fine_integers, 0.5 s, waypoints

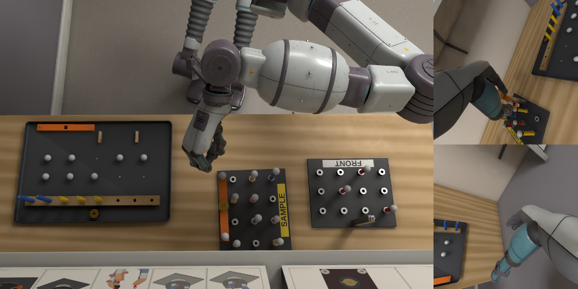R 734 -474 316, 0 0 -100, 98 -20 0, 119, tips 21 -14 152, 30 130 154, 6 130 155. L 638 167 214, 21 37 -91, -95 29 -10, 16, tips 21 -33 153, 23 -83 155, 9 -55 93. Camera 854 236 1154, -26 -7 -96, -29 96 0
73409,-47372,31629,24321,19829,-1,11900,2130,-1356,15192,2994,12957,15361,574,13025,15452,63801,16692,21446,-16440,21779,2434,1564,2099,-3304,15266,2320,-8336,15494,862,-5480,9256

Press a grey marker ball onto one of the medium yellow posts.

73446,-47394,31626,24326,19836,21,11900,2125,-1353,15192,2996,12954,15362,572,13023,15453,69882,-2468,19417,-16577,21627,2474,1588,2115,-3293,15270,2322,-8347,15422,860,-5487,9274
